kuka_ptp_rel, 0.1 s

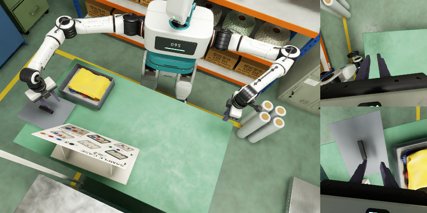R joints 103 74 -104 66 -85 90 -62, 447 -593 87, 0 1 -100, -80 60 1, 46. L joints 128 68 -122 116 103 -88 124, 389 328 131, 0 0 -100, 98 -17 0, 24. Torso joints 301. Base. Camera 876 -44 1171, -42 2 -91, -14 99 8

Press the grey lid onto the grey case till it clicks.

R: PTP_REL {A1 -0.97, A2 -1.52, A3 0.08, A4 -4.37, A5 0.67, A6 -0.55, A7 -6.39}
L: PTP_REL {A1 0.03, A2 -0.01, A3 0.01, A4 0.04, A5 0.01, A6 -0.02, A7 0.05}
